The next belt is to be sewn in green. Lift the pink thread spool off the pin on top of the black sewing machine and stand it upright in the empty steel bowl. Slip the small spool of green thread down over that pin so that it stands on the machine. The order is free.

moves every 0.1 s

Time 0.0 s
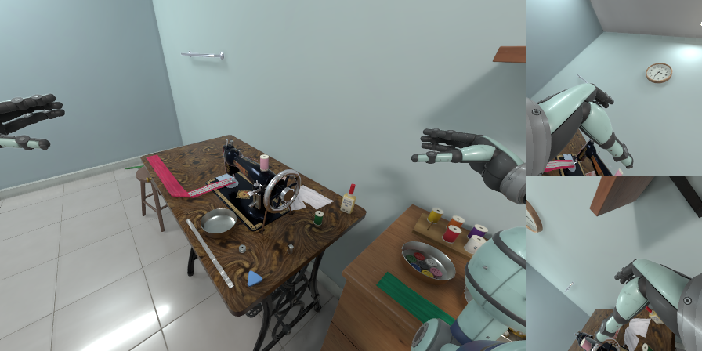C532 R582541347426515565564488576096t515488623i521606624m504606625r487607622e584617283 L405527339590498543540538417096t515512623i521394624m504394625r487393622e385595238

R500499498 L502499498
R501499498m500498500
Ri498500500m500481499r500489501
Ri496500500m500456485r500458494 L500499498
Ri495500500m502446462r502437467
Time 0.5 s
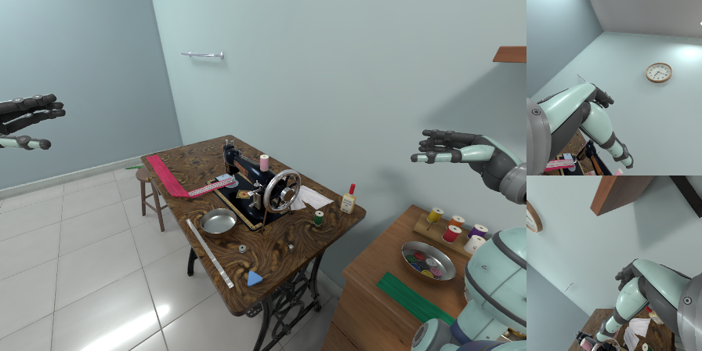C532 R582541347426515565564488576085t515488623i518605624m504570616r487575619e584617283 L405527339590498543540538417096t515512623i521394624m504394625r487393622e385595238

Rm502461457r503451448
Ri498500500m502484471r502480459
Rr501497481
Rm500499494r500499493
Ri500499500m500500495r500500495
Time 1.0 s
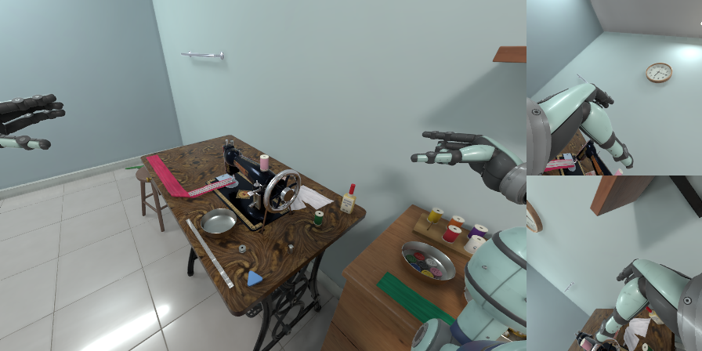C532 R582541347426515565564488576072t515488623i515605624m506543577r490539569e584617283 L405527339590498543540538417096t515512623i521394624m504394625r487393622e385595238

R499500500500500499500t500503501i500496501
R495502504498500498500t500507501i500494501
R486504510496500497500t500510501i500492501
R477506518494500495500t500511500i500490500
R468509525492501492500t500510500i500490500
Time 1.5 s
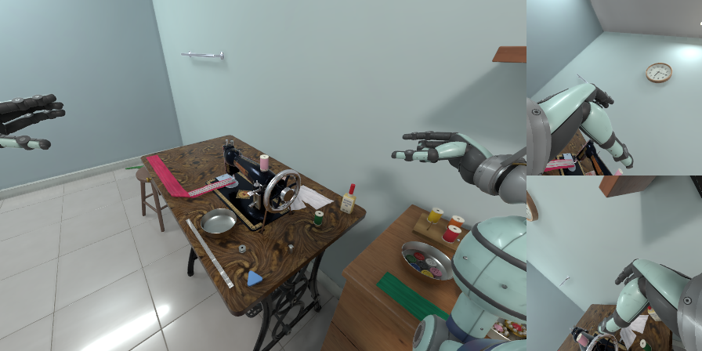C532 R576543352427522564563489576056t515499624i515594625m506544574r490540567e584616284 L405527339590498543540538417096t515512623i521394624m504394625r487393622e385595238

R462511530490501490500t500510500i500490500
R459512532489501490500t500510500i500490500
R458512532489501490500t500506500i500494500
R457512533489501489500t500505500i500495500
R457512534489500489500t500504500i500496500
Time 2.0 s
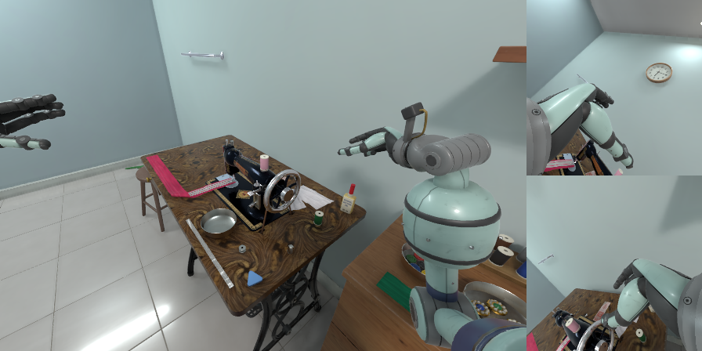C532 R552552371435550558563493577036t515512624i516581625m506544574r490540567e586608295 L405527339590498543540538417096t515512623i521394624m504394625r487393622e385595238

R457512534489500489500
R457512534489501490500t500499500i499500500
R457512534489501490500t500507499i500492499m500500499r500500499
R456512533489500490500t500501500i500499500m501500500
R458511532489500490500t500504500i500497500m500499500
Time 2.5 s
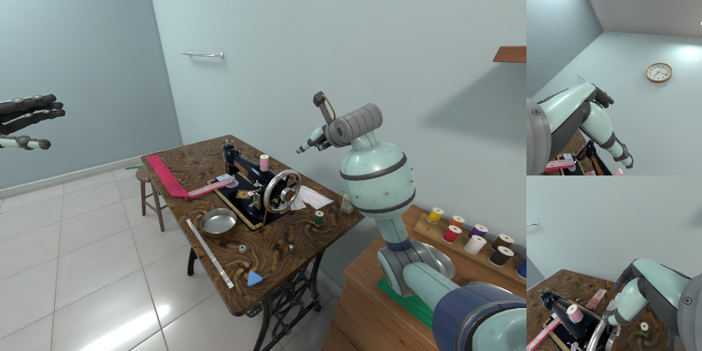C532 R530560390448572545563497577028t515516624i515576625m507544574r490540566e576595313 L405527338590498543540538417096t515512623i521394624m504394625r487393622e385595238

R461510529490500490500t500499501i500503501m500500501
R468508524492500492500
R476506517495500495500t500499500i500502500
R485503511497500497500e482486510
R491502507498500498500
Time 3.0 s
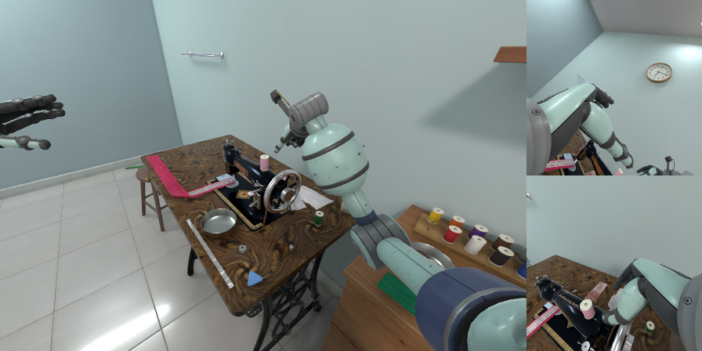C532 R517565401457583536564499577030t515516624i515578625m506544575r490540566e563586322 L405528338590498543540538417096t515512623i521394624m504394625r487393622e386595238

R495501504498500499500
R497500501
R498499500
hold
hold
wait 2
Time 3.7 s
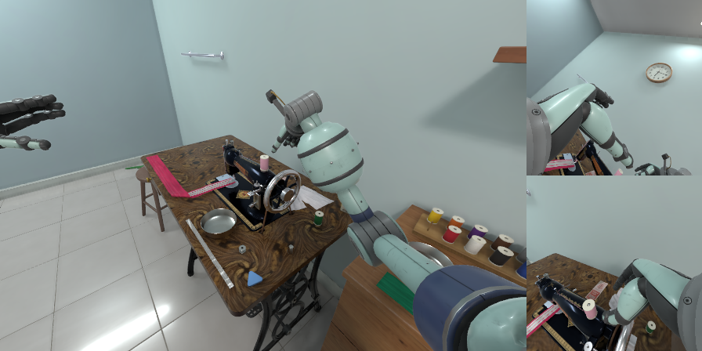C532 R515566402457583535564500577030t515516624i515578625m506544575r490540566e561585323 L405528338590498543540538417096t515512623i521394624m504394625r487393622e385595238

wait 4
R502498497
hold
hold
hold
R498502501
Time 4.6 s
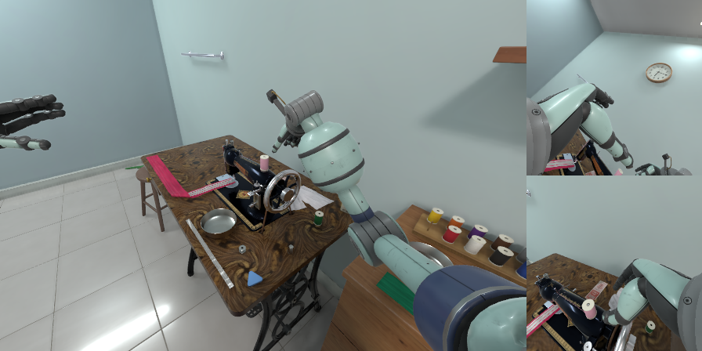C532 R516565402457583535564500577030t515516624i515578625m506544575r490540566e561585323 L405528338590498543540538417096t515512623i521394624m504394625r487393622e385595238

R494507504
R488513509
R483517513
R481519514
R483519513
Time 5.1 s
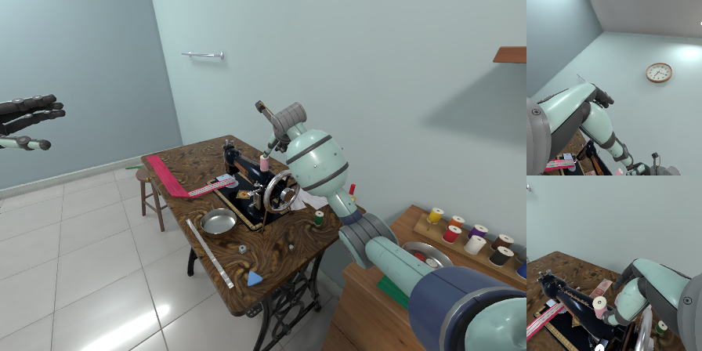C532 R508574408457583535564500577030t515516624i515578625m506544575r490540566e557586322 L405528338590498543540538417096t515512623i521394624m504394625r487393622e386595238

R487519510
R492516507
R494512503
R496508501
R498505500
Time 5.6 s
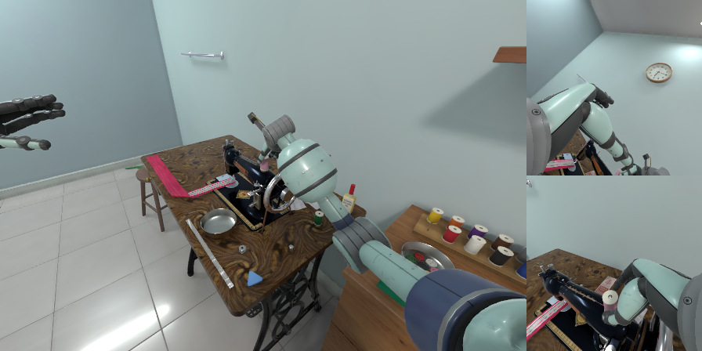C532 R504581412457583535564500577030t515516624i515578625m506544575r490540566e553588321 L405528338590498543540538417096t515512623i521394624m504394625r487393622e385595238

R500502500
hold
R501499498
hold
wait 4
R500501499t500504500i500497500
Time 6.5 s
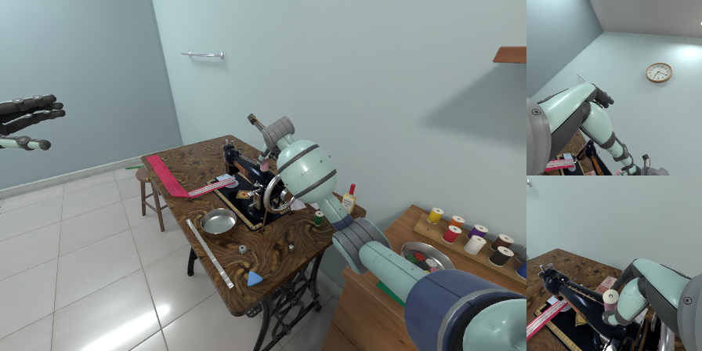C532 R504582412457583535564500577030t515516624i515578625m506544575r490540566e553588321 L405528338590498543540538417096t515512623i521394624m504394625r487393622e385595238

R500502500t500505500i500495500
R500503500t500505500
R500503500t500504500i500495500
Rt500504500i500496500
Rt500504500i500495500
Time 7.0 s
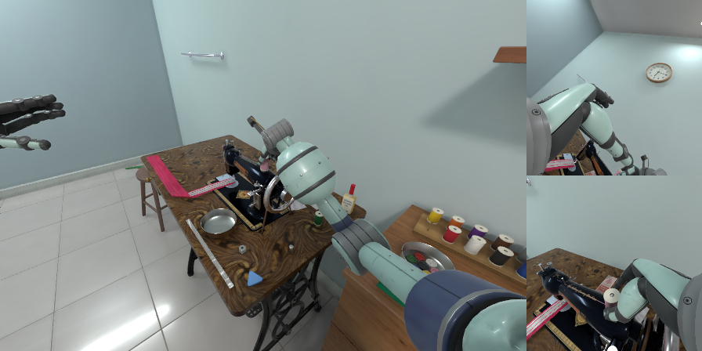C532 R503584413457583535564500577019t515523624i515571625m506544575r490540566e553589321 L405528338590498543540538417096t515512623i521394624m504394625r487393622e385595238

Rt500504500i500495500
Rt500504500i500495500
Rt500504500i500495500
Rt500501500i500498500
Rt500506498i501495498m500500498r500501499
Rt500509498i501492498m500500497r500500497
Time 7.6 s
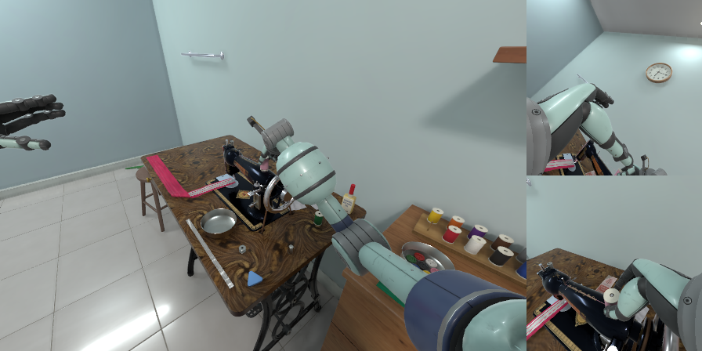C532 R503584413457583535564500577014t515526625i516566626m506544574r490540565e553589321 L405528338590498543540538417096t515512623i521394624m504394625r487393622e385595238

Rm500500497r500500497
Ri500492498m500500497r500500497
R501498498m500500497r500500497
R501494498m500500497r500500497
R501488498t501509498m500500497r500501497
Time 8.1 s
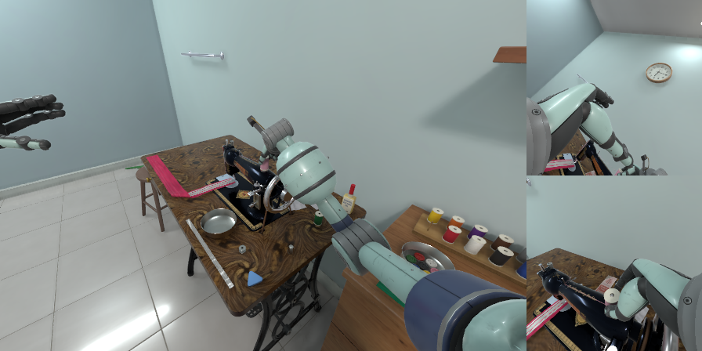C532 R503583413457583535564500577013t515526624i515566625m506544569r490540560e553588321 L405528338590498543540538417096t515512623i521394624m504394625r487393622e385595238

R500481498
R500476498m500500497r500501497e491482510
R501475498500500499500e492480511
R501478498m500500497r500501498e491482509
R501484498
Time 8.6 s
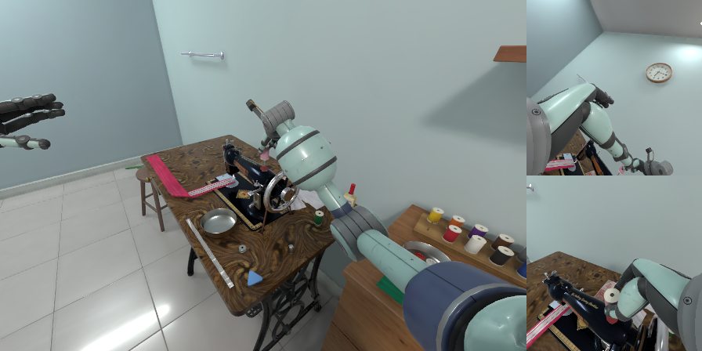C532 R503572413458584535564500577013t515527624i515566625m507544565r490542556e552582325 L405527338590498543540538417096t515512623i521394624m504394625r487393622e385595238

R501488499
R501492499m500501498r500501500
R501495498
hold
hold
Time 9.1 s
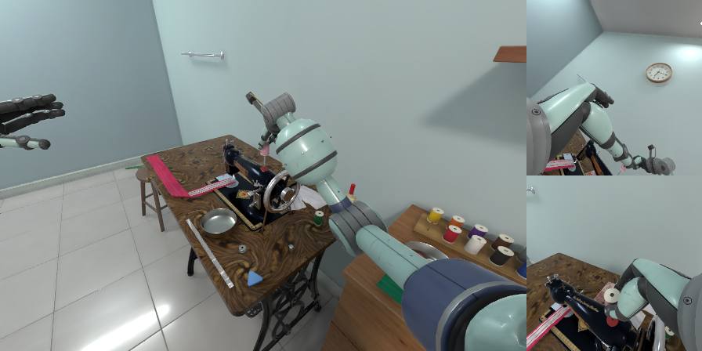C532 R503569413458584535564500577014t515527624i515566625m507545562r490543556e551580325 L405527338590498543540538417096t515512623i521394624m504394625r487393622e385595238

hold
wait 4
R495498496
R489498493500499500500
R478500488500497500500
R468505483500496500500
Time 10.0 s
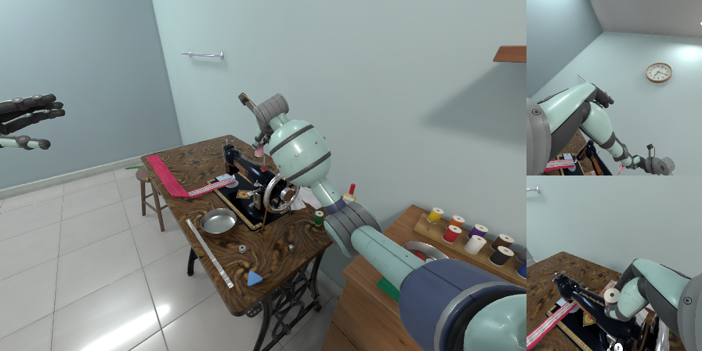C532 R498569411457584534562500578014t515527624i515566625m507545562r490543556e548580325 L405527338590498543540538417096t515512623i521394624m504394625r487393622e385595238

R461515480500496500500
R458524478500496500500
R459530479500496501500e481511491
R462534480501496501500e490507495
R465537482500496500500e491507494
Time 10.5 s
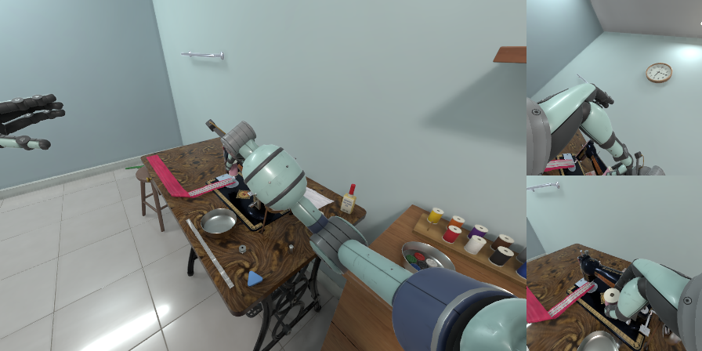C532 R475585400454583531556500583014t515527624i515566625m507545562r490543556e541587321 L405527338590498543540538417096t515512623i521394624m504394625r487393622e385595238

R468541483500495500500t500508498i502492498
R470543484500495500500
R475546486500495500500
R483547489500495500500
R492545493500495501500
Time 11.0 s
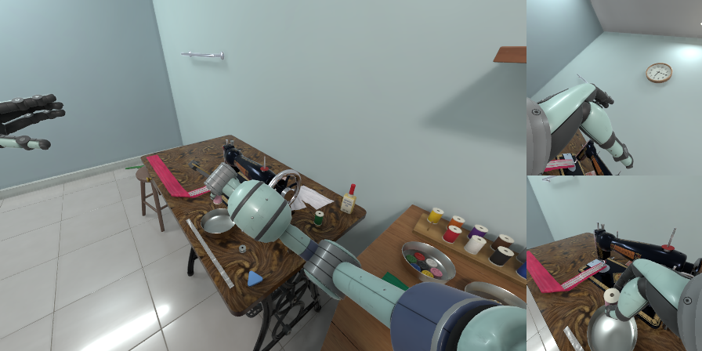C532 R462609394452584526548500588014t515527624i516566625m507545562r490543556e537597313 L405528338590498543540538417096t515512623i521394624m504394625r487393622e386595238

R498535496e500507494
R501526498
R502515499
R501511498500499500500
R501505498
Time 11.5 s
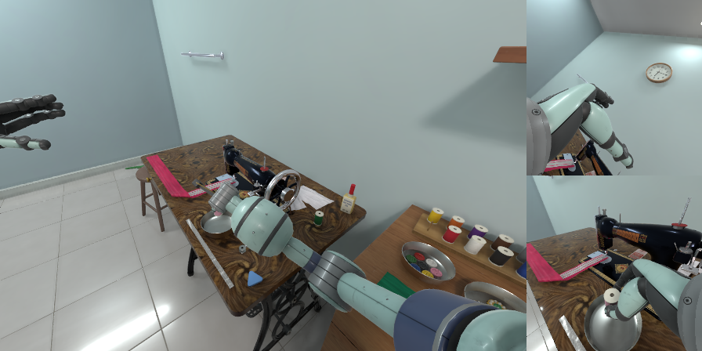C532 R461621393451584525546500589014t515527624i516566625m507545562r490543556e539602310 L405528338590498543540538417096t515512623i521394624m504394625r487393622e386595238

R501502499
R501500499
hold
hold
R501504497
R501509497
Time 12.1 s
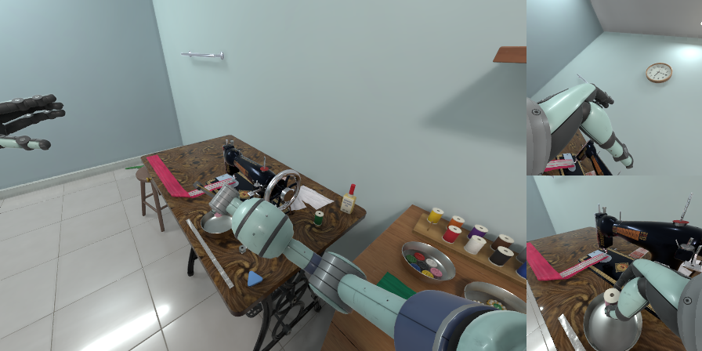C532 R462623393451584525546500589014t515527624i516566625m507545562r490543556e540602310 L405528338590498543540538417096t515512623i521394624m504394625r487393622e385595238

R500516496
R500520496
R500522496
R500518497
R501513497
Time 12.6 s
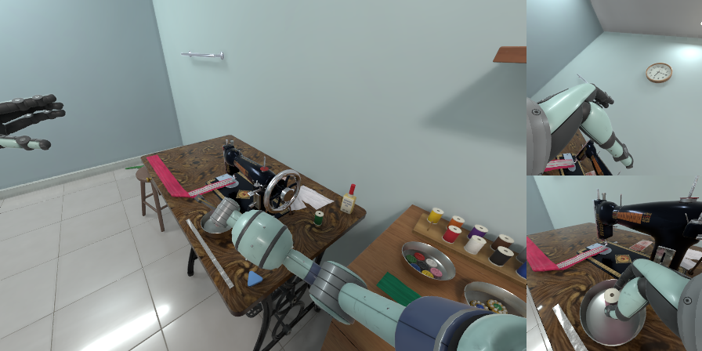C532 R461633392451584525546500589014t515527624i516566625m507545562r490543556e540605306 L405528338590498543540538417096t515512623i521394624m504394625r487393622e385595238

R501508498t501509498i500492498
R501505498
R501503498
R501502498
hold
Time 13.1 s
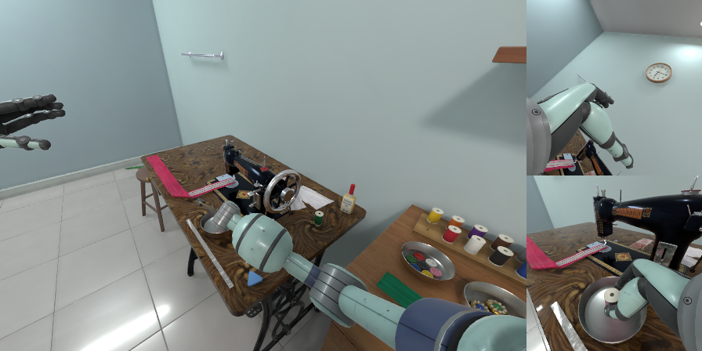C532 R461635392451583525546500589014t516527624i515566625m507545562r490543556e539606306 L405527338590498543540538417096t515512623i521394624m504394625r487393622e385595238

hold
Rt500504499i501496499
R501500498t499500500i500499500
Rt500499500i500501500
hold
Rt500499500i500501500
Rt500499500i500501500
R500498499t500495500i500506500m500500501
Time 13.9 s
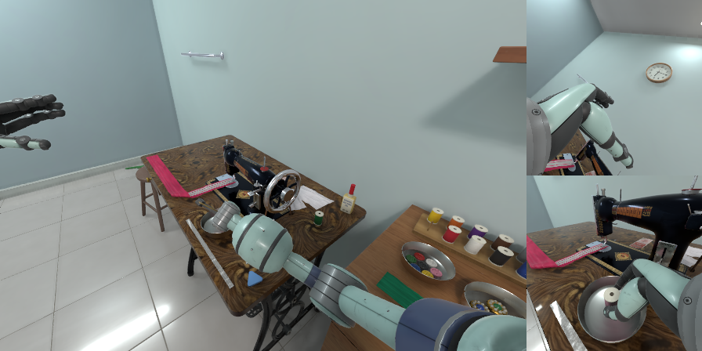C532 R461635392451584525546500589017t516524624i515568625m507545562r490543556e540606305 L405528338590498543540538417096t515512623i521394624m504394625r487393622e385595238

Rt499493500i500508500m500499505r500498504
Rt499495500i500506500m500499506r500497506
Rm500500506r500497507
Rm500500506r500499506
Rm500500505
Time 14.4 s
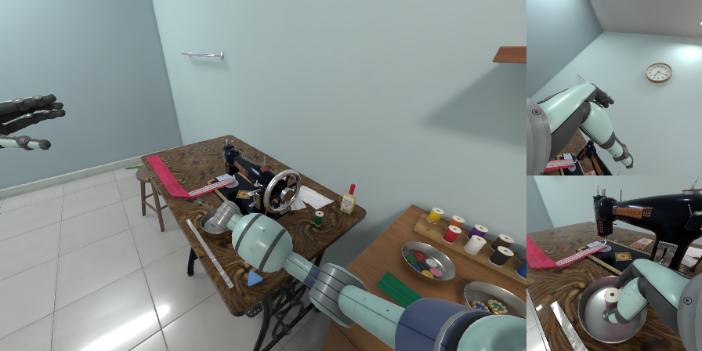C532 R461635392451584525546500589026t515518624i515575625m507544571r490540565e539606306 L405528338590498543540538417096t515512623i521394624m504394625r487393622e385595238

Rm500499504
hold
hold
R502493498
R504486496e497492508
R507476493500501500500e500492509
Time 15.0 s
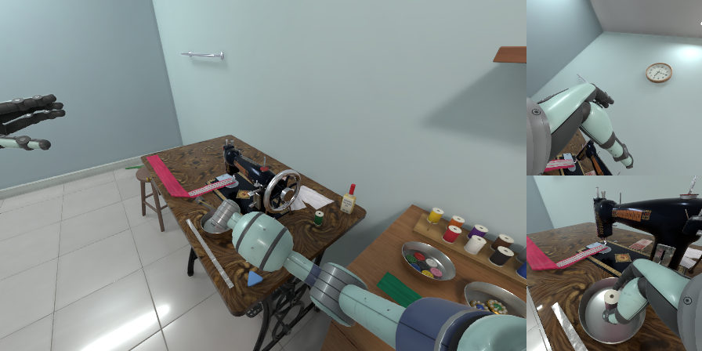C532 R462633391451583525546500589026t515518624i515575625m507543574r490540566e540606306 L405528338590498543540538417096t515512623i521394624m504394625r487393622e385595238

R510470488500502500500
R512474472500505500500
R517482458500509500500
R528490455500510500500e513514486
R539494461500510500500e522513487
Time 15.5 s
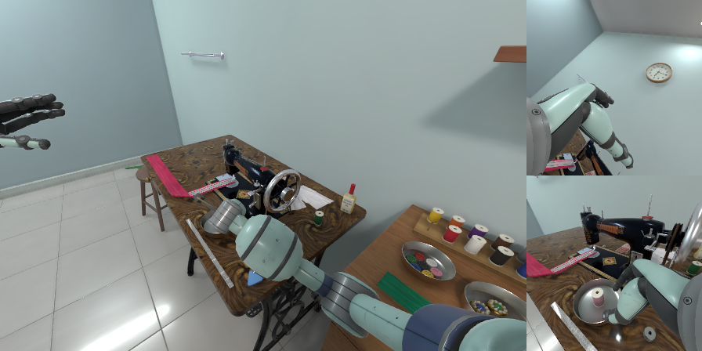C532 R470621376454583531555500583026t515518624i515575625m507543574r490540566e547611302 L405527338590498543540538417096t515512623i521394624m504394625r487393622e386595238

R548498470500510500500e527511487
R553500478499510500500e530509487
R556501485499509500500e533506489
R557501490500508499500e535503490
R558502495500508499500e536500490
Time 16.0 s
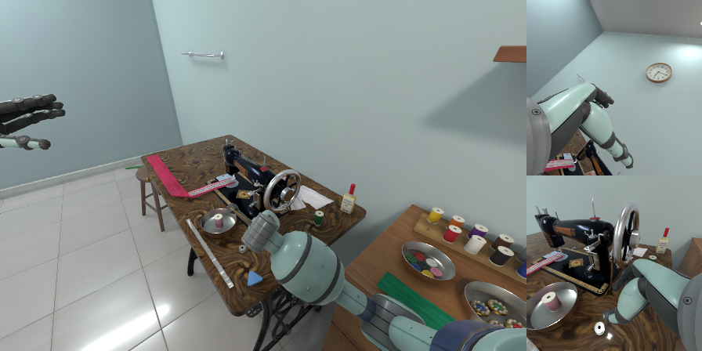C532 R497621366460583538568500573026t515518624i515575625m507543574r490540566e567616294 L405527338590498543540538417096t515512623i521394624m504394625r487393622e385595238

R557501499500508500500e535497491
R557502504500508500500e534494492
R557502507499507500500
R557501511499507500500
R556502514500507499500e526489496
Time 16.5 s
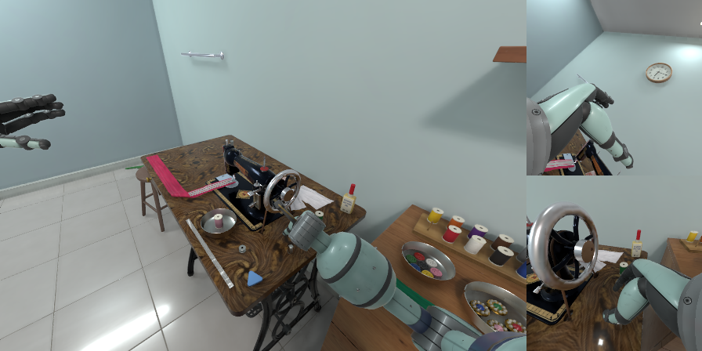C532 R524621368464583542576501564026t515518624i515575625m507543574r490540566e588613286 L405527338590498543540538417096t515512623i521394624m504394625r487393622e385595238

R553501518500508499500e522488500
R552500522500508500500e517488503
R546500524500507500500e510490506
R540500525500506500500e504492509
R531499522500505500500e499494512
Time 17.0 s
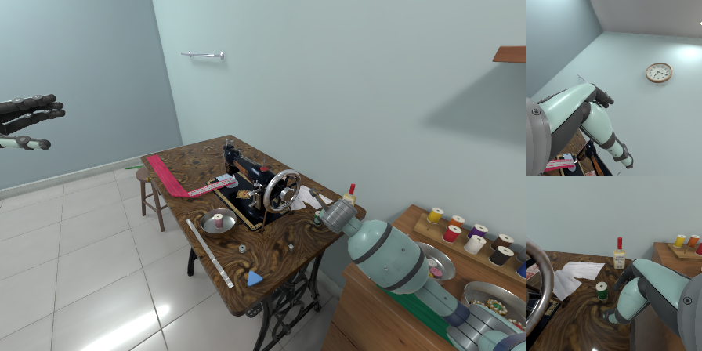C532 R551622380470584546584500554026t515518624i515575625m507543574r490540566e600607285 L405527339590498543540538417096t515512623i521394624m504394625r487393622e385595238

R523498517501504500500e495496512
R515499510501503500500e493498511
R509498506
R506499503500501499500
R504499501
